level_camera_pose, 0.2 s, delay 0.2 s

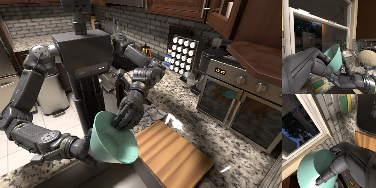R -87 323 237, 68 -73 -5, 68 65 -33, 81, tips 14 -11 103, 18 87 105, 3 87 106, -11 83 102, -23 80 90. L -70 303 297, -61 57 -55, -34 44 83, 0, tips 13 -33 104, 17 -45 105, 4 -44 105, -10 -47 102, -21 -49 91. Camera 628, 0 57 82, 100 -1 0
R478581309568427495568565467081t500500500i500500500m500500500r500500500l500500500 L482576324439557445466544583000t500500500i500500500m500500500r500500500l500500500

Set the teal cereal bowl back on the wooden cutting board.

R474576310539408495584537460070t498520504i499489503m500488500r500496501l500501500 L478571325459562433482566573000t502468481i499520489m500505498r500505498l500502500
